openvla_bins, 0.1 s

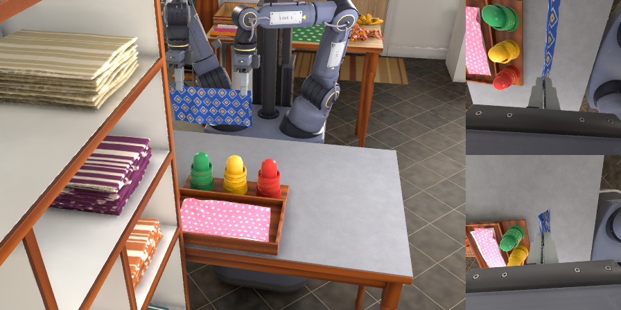R -169 -220 1560, -1 90 43, 21 -42 88, 2. L 35 -200 1524, -1 90 43, 21 -42 88, 2. Base. Camera 940, -2 -84 -55

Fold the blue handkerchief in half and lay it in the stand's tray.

131 131 122 126 129 127 12 131 131 121 127 127 127 12 128 128 128
